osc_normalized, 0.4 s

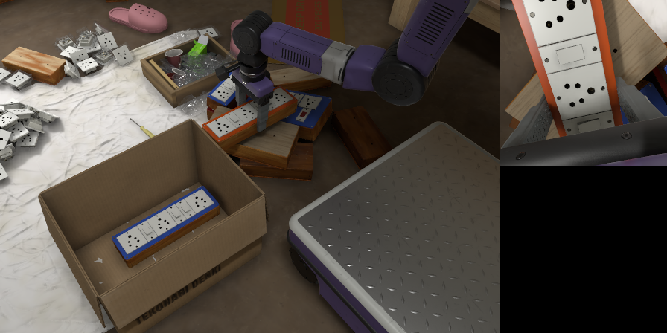R 695 103 151, 2 0 -100, 100 0 2, 76. Camera -4 648 1006, 51 -39 -77, -60 -80 1

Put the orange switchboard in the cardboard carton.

[-0.005, 0.015, 0.570, 0.000, 0.000, 0.000, -0.20]
